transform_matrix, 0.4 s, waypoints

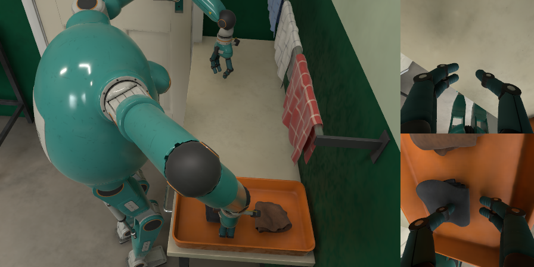R 207 -430 821, 13 25 -96, -47 -84 -28, 45, tips 0 -32 146, 12 31 147, -12 30 147. L 493 146 900, 1 -1 -100, 19 -98 1, 31, tips 0 24 145, 12 -23 146, -12 -24 147. Base. Camera -131 -856 1760, 33 61 -72, 90 -44 4
right matrix: 0.873 -0.472 0.126 0.207 -0.488 -0.835 0.254 -0.430 -0.014 -0.283 -0.959 0.821; gripper: 0.045; thumb: 0.000 -0.032 0.146; index: 0.012 0.031 0.147; middle: -0.012 0.030 0.147
left matrix: 0.981 0.193 0.006 0.493 0.193 -0.981 -0.009 0.146 0.004 0.010 -1.000 0.900; gripper: 0.031; thumb: 0.000 0.024 0.145; index: 0.012 -0.023 0.146; middle: -0.012 -0.024 0.147
base: 0.000 0.000 0.000

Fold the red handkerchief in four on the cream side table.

right matrix: 0.807 -0.583 0.093 0.217 -0.590 -0.790 0.167 -0.427 -0.024 -0.189 -0.982 0.877; thumb: 0.000 -0.032 0.145; middle: -0.012 0.032 0.146
left middle: -0.012 -0.023 0.147
